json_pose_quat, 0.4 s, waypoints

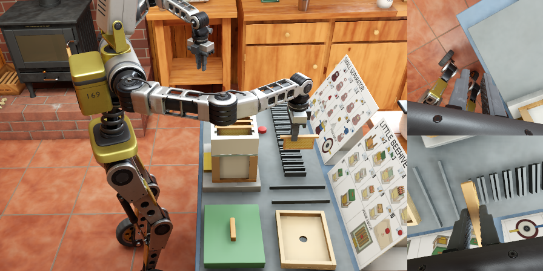R 564 -363 1006, 0 0 -100, 34 94 0, 14. L 400 160 1053, 0 0 -100, 50 -86 0, 18. Base. Camera -65 -1314 1877, 24 75 -61, 95 -32 -4
{"right": {"position": [0.564, -0.363, 1.006], "rotation": [0.000, 0.172, 0.985, -0.002], "gripper": 0.014}, "left": {"position": [0.400, 0.160, 1.053], "rotation": [0.000, 0.966, 0.260, -0.001], "gripper": 0.018}, "base": [0.000, 0.000, 0.000]}

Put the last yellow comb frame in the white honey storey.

{"right": {"position": [0.526, -0.350, 1.096], "rotation": [0.000, 0.169, 0.986, -0.001], "gripper": 0.012}, "left": {"position": [0.401, 0.159, 1.053], "rotation": [0.000, 0.965, 0.260, -0.001]}}
